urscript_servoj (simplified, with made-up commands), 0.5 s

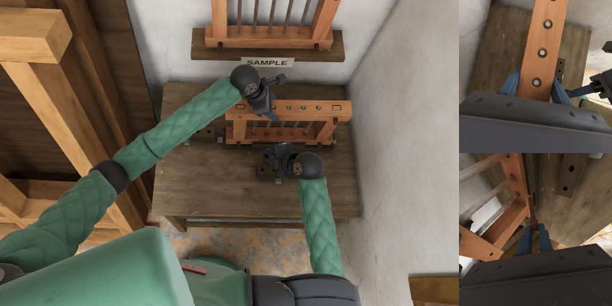R joints -16 20 0 124 45 -72 82, 546 -242 187, 44 51 -74, -80 -15 -58, 14. L joints 36 4 -54 93 48 -82 -29, 679 -264 272, 0 -52 -85, -100 0 0, 56. Torso joints 945. Base. Camera 141 -118 1271, 35 0 -94, 2 -100 0
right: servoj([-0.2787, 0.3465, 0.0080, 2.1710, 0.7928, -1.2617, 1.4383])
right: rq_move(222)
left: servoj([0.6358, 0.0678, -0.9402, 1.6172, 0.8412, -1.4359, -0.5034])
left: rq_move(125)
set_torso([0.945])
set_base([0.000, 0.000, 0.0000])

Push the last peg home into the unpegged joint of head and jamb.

right: servoj([-0.2694, 0.4587, -0.1741, 2.2592, 0.5398, -1.1040, 1.0824])
right: rq_move(254)
left: servoj([0.6363, 0.0675, -0.9398, 1.6151, 0.8458, -1.4373, -0.5069])
left: rq_move(149)
set_base([0.000, 0.000, -0.0002])
